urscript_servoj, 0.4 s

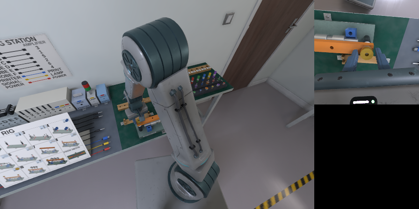R joints -40 23 -12 129 10 28 -2, 392 189 139, 0 0 -100, -38 92 0, 39. Torso joints 568. Base. Head -9 52. Camera -1 139 773, 61 -9 -78, -15 -99 0
servoj([-0.6981, 0.4067, -0.2077, 2.2503, 0.1749, 0.4954, -0.0383])
rq_move(164)
set_torso([0.568])
set_base([0.000, 0.000, 0.0000])
set_head([-0.1487, 0.8999])

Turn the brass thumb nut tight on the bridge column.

servoj([-0.4674, 0.3986, 0.0571, 2.2479, -0.0407, 0.4944, -0.8071])
set_base([0.000, 0.000, 0.0001])
set_head([-0.1463, 0.8999])
